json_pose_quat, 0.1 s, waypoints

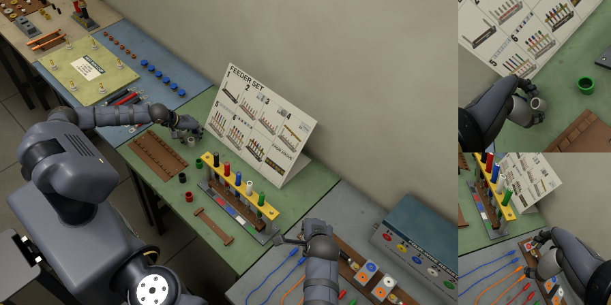R 480 -320 1001, 0 0 -100, 82 57 0, 50, tips 15 14 124, 24 79 125, 7 79 125, -10 40 66, -21 39 59. L 568 305 833, 0 0 -100, -97 26 0, 41, tips 15 -19 124, 24 -75 126, 6 -75 125, -10 -41 66, -22 -39 59. Base. Camera 11 -491 2027, 42 43 -80, 72 -69 0
{"right": {"position": [0.480, -0.320, 1.001], "rotation": [0.000, 0.464, 0.886, 0.001], "gripper": 0.050, "thumb": [0.015, 0.014, 0.124], "index": [0.024, 0.079, 0.125], "middle": [0.007, 0.079, 0.125], "ring": [-0.010, 0.040, 0.066], "little": [-0.021, 0.039, 0.059]}, "left": {"position": [0.568, 0.305, 0.833], "rotation": [0.001, 0.609, -0.793, 0.000], "gripper": 0.041, "thumb": [0.015, -0.019, 0.124], "index": [0.024, -0.075, 0.126], "middle": [0.006, -0.075, 0.125], "ring": [-0.010, -0.041, 0.066], "little": [-0.022, -0.039, 0.059]}, "base": [0.000, 0.000, 0.000]}

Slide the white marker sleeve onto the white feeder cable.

{"right": {"rotation": [0.002, 0.469, 0.883, -0.001], "index": [0.024, 0.080, 0.125], "middle": [0.007, 0.080, 0.125]}, "left": {"gripper": 0.030, "thumb": [0.015, -0.024, 0.124], "index": [0.024, -0.068, 0.126], "middle": [0.006, -0.071, 0.125], "ring": [-0.010, -0.040, 0.066]}}
